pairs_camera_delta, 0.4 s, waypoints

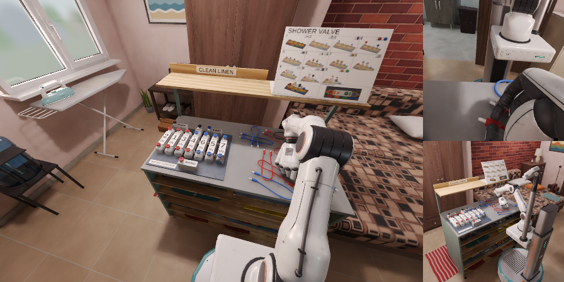R 450 200 760, 34 83 44, -59 55 -59, 0, tips 25 52 154, 26 79 156, 9 64 90, -14 60 80, -31 59 73. Base. Head 14 43. Camera 1541, 0 -73 -69

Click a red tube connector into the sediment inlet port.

position x=-15 y=-23 z=-83 rotation rx=+12.0 ry=-0.7 rz=+11.4 thumb thumb_x=+3 thumb_y=+25 thumb_z=-13 index index_x=+5 index_y=-23 index_z=-14 middle middle_x=+0 middle_y=+0 middle_z=-1 ring ring_x=+0 ring_y=+1 ring_z=-1 little little_x=+1 little_y=+0 little_z=+0 | base forward=+0 left=+0 turn_left=+0.0
